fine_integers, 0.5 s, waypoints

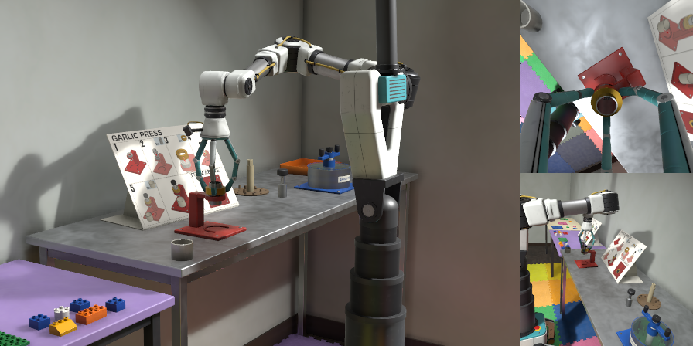R 447 110 126, 0 -1 -100, 46 -89 0, 52, tips 0 -32 199, 28 16 199, -28 17 199. Base. Camera -744 1829 551, 51 -84 -18, -85 -52 1
44750,11019,12646,30469,7448,-16,5205,0,-3212,19853,2837,1620,19920,-2788,1668,19940,0,0,0

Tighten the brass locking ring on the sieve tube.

44755,10998,12659,27367,15381,3,6098,0,-3700,19862,3317,1887,19913,-3287,1920,19909,1,3,0
